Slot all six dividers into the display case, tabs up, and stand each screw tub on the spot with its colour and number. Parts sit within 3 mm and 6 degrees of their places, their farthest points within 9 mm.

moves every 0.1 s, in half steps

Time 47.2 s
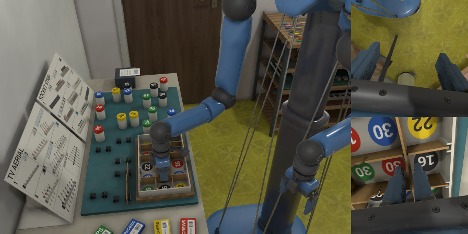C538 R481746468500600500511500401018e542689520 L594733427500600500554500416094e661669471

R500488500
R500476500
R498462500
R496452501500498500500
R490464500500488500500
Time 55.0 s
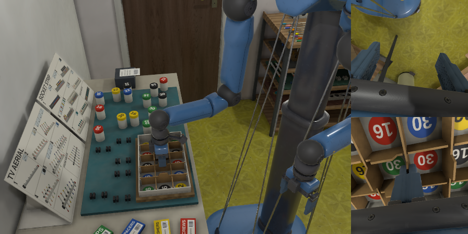C538 R479745484500600500510500401002e548689525 L595733427500600500554500416094e661669471

R500506500
hold
R500502500
R500500500
R500498500
hold
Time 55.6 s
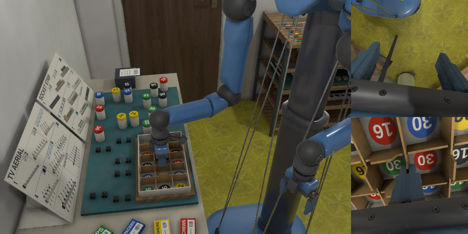C538 R479745484500600500510500401002e548690525 L595733427500600500554500416094e661669471

hold
hold
hold
R498496500
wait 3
R500502500
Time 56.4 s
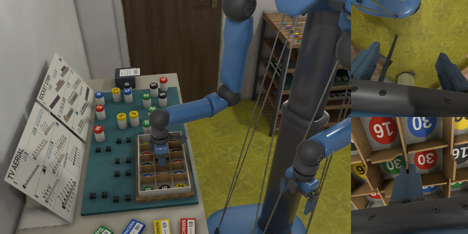C538 R479745484500600500510500401002e548689525 L595733427500600500554500416094e661669471

R500504500
R500504500
hold
hold
R500502500500500500516
hold
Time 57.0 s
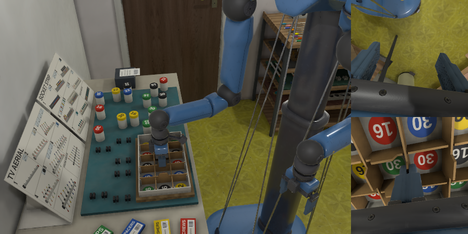C538 R479745484500600500510500401002e548689525 L595733427500600500554500416094e661669471

hold
hold
hold
hold
R500490500
R500478500
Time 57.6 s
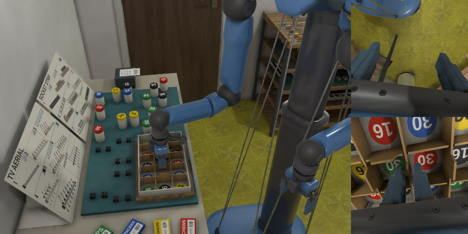C538 R479745484500600500510500401018e548689525 L595733427500600500554500416094e661669471

R500468500
R500464498
R502474487
R503490473
R505498456
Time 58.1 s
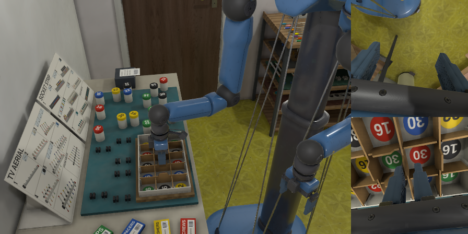C538 R479738481499600500510500401018e546689524 L595733427500600500554500416094e661669471

R505500446
R503502456
R503506475
R502508489
R502510498
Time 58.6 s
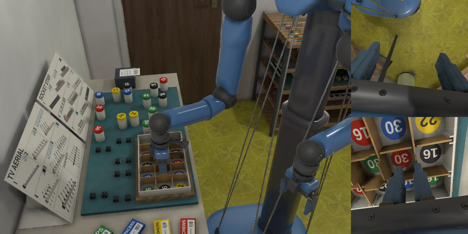C538 R480739472500600500510500401018e543689521 L594733427500600500554500416094e661669470

R500510502
R500510502
R500508500
hold
hold
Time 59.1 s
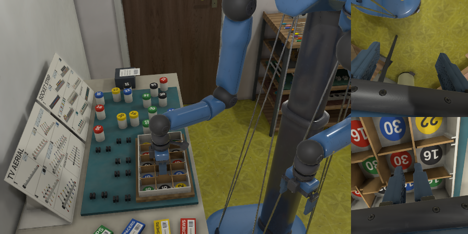C538 R480741472500600500510500401018e543689521 L595733427500600500554500416094e661669471

hold
R500492502
R500480502
R498474502
R498476509500500500540
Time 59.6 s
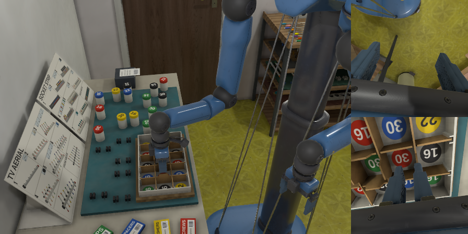C538 R480738472500600500510500401018e543689521 L594733427500600500554500416094e661669471

R494486530500500500540
R487494556500502500540
R482498583500502500540
R480500604500502500540
R484500613502502500527
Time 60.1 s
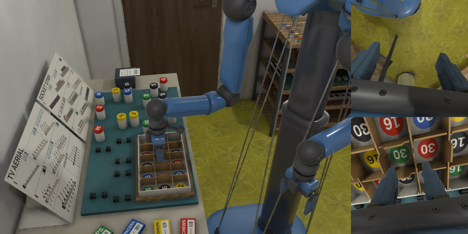C538 R476736490500600499509499400049e547689525 L594733427500600500554500416094e661669471

R491500616502502500500
R497500615
R501500616502502500500
R507500617
R513500616502502500500
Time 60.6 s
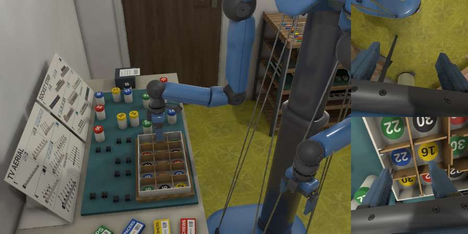C538 R476736522500600499507499400062e554689527 L595733427500600500554500416094e661669471

R517500615
R523500614502502502500
R529500614
R535500611502502500500
R534500597
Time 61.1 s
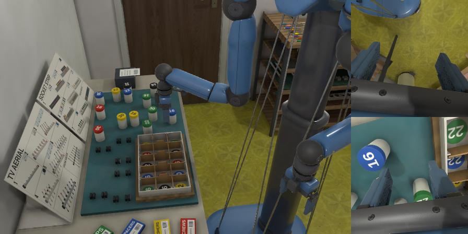C538 R483736554500600499505499400062e556689524 L595733427500600500554500416094e661669471

R530500580502502500500
R521500551
R511498526
R504498509
R500500502
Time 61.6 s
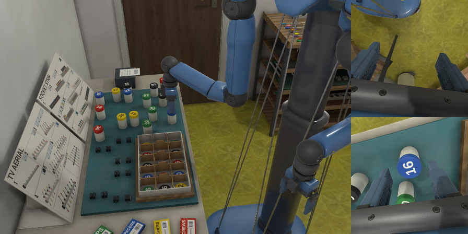C538 R488736566500600500505500400062e554689524 L595733427500600500554500416094e661669471

hold
hold
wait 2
R500508500
R500518500
R500526500
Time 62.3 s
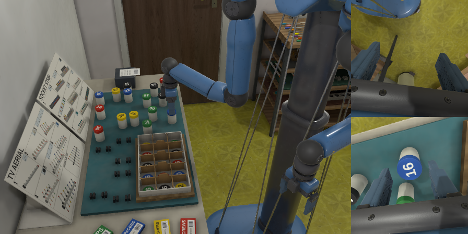C538 R488738566500600500505500400062e555689524 L595733427500600500554500416094e661669471

R500528500
R500524500
R500516500500500500470
R498510500
hold
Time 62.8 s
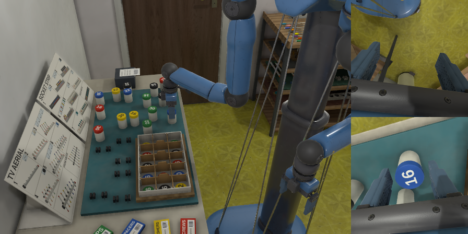C538 R487744566500600500505500400062e555689523 L595733427500600500554500416094e661669471

R500502500
hold
hold
hold
hold
hold
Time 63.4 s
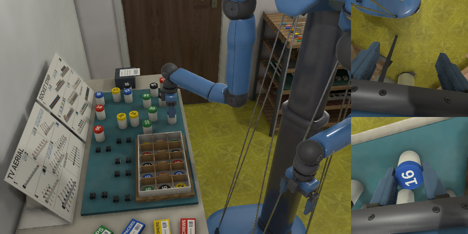C538 R487744566500600500505500400043e555689523 L595733427500600500554500416094e661669471

R500488500
R500474500
R500446500500496500500
R500422500500488500500
R500428498500474500500
